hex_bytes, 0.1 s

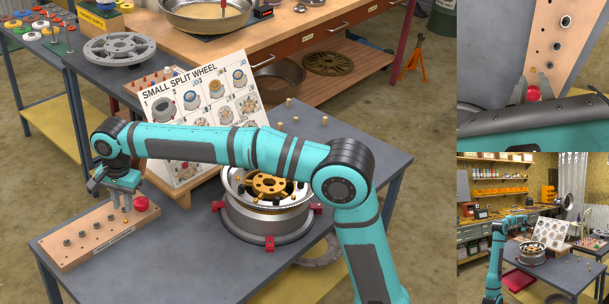R -268 923 977, 0 100 0, -94 0 33, 25. Base. Camera 986, 1 60 80, 100 -2 0

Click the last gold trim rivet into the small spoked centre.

800800800800800800C6A800800800
